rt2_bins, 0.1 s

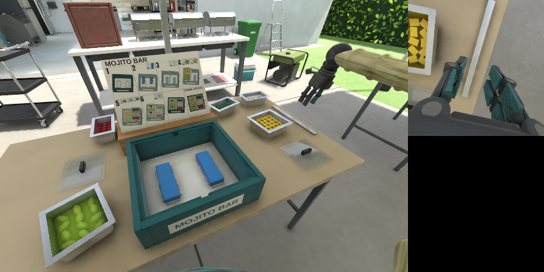R 849 -656 135, 21 5 -98, 26 -97 0, 44. Base. Head -8 39. Camera 135 -13 537, 77 -11 -63, -14 -99 0

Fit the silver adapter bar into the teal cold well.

0 131 129 121 128 128 128 155 128 128 128 128 128
